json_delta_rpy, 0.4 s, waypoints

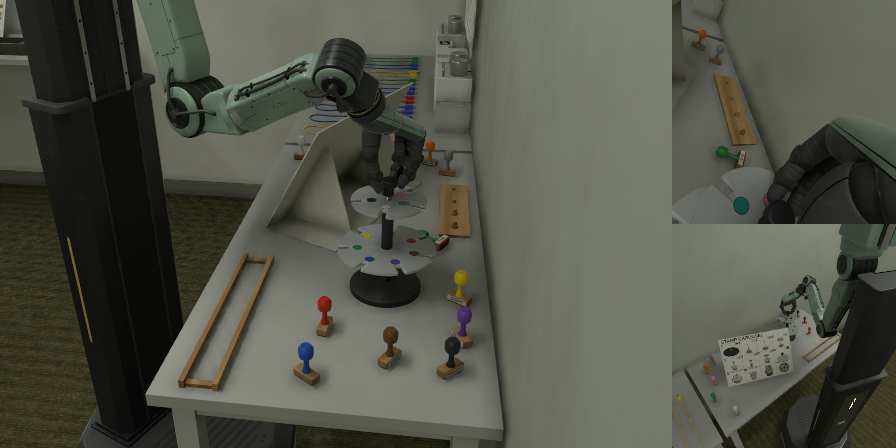R 525 98 235, 0 2 -100, 39 92 1, 23, tips 20 34 149, 31 76 150, 8 76 150, -14 51 67. Base. Camera 1007 -879 728, -46 75 -47, 86 52 0

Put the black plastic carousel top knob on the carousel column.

{"arm": {"position": {"x": -0.2, "y": 1.1, "z": -3.7}, "rotation": {"roll": 0.0, "pitch": 0.0, "yaw": -13.3}, "grip": 0.07, "thumb": {"thumb_x": 0.7, "thumb_y": 11.4, "thumb_z": -2.8}, "index": {"index_x": -1.2, "index_y": -6.8, "index_z": -1.9}, "middle": {"middle_x": 0.6, "middle_y": -4.6, "middle_z": -2.3}, "ring": {"ring_x": 0.0, "ring_y": -0.8, "ring_z": 0.5}}, "base": {"forward": 0.1, "left": 0.0, "turn_left": 0.0}}
